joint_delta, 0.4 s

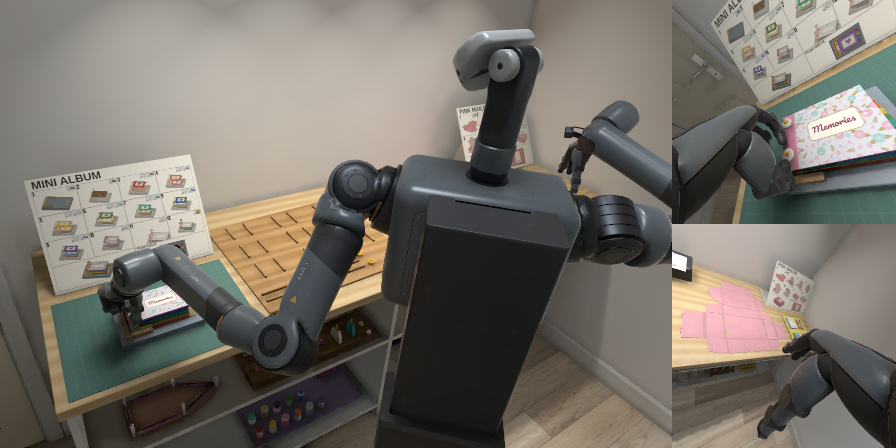R joints 27 79 -12 130 65 -82 50, 538 -282 338, 0 0 -100, 100 0 0, 96, tips 17 -13 122, 29 106 123, 6 107 125, -18 107 121. L joints -49 12 59 109 44 -56 6, 4 704 65, -1 0 -100, -43 -90 0, 11, tips 17 -27 108, 26 -65 109, 6 -43 71, -13 -40 63. Torso joints 720. Base. Camera -700 115 847, 84 15 -52, 21 -97 7

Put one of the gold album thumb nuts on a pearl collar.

L499501501502501498501500t500500500i500500500m500500503r500500503 B500500500
